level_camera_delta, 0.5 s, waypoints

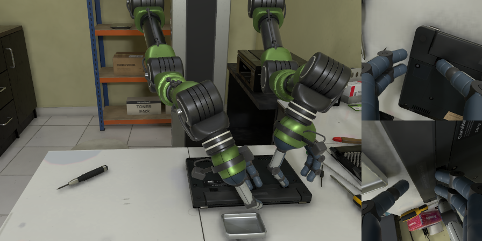R 161 423 580, 55 80 22, -1 -26 97, 36, tips 0 -27 146, 12 27 147, -12 25 147. L 262 410 623, 19 98 5, -94 20 -26, 40, tips 0 29 145, 12 -28 146, -12 -28 146. Camera 455, 0 40 92, 100 -1 0

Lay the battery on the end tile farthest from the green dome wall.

R501501489500500500499t500500500i500497499m500500500 L503504501501500499496t500496500i500499500m500499500
